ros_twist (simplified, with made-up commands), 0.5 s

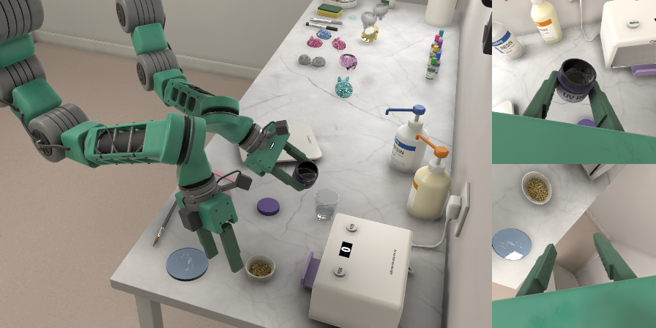R 521 -400 984, 33 -10 -94, 82 -47 34, 67. L 596 -84 961, 82 11 -56, -13 -92 -38, 52. Camera 764 -996 1688, -26 75 -60, 94 34 1

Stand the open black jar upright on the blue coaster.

right_twist: {linear: {x: 0.000, y: 0.000, z: 0.000}, angular: {x: 0.00, y: 0.00, z: 0.00}}
right_gripper: {position: 0.067}
left_twist: {linear: {x: -0.114, y: -0.165, z: 0.001}, angular: {x: -0.55, y: -0.19, z: -0.35}}
left_gripper: {position: 0.038}
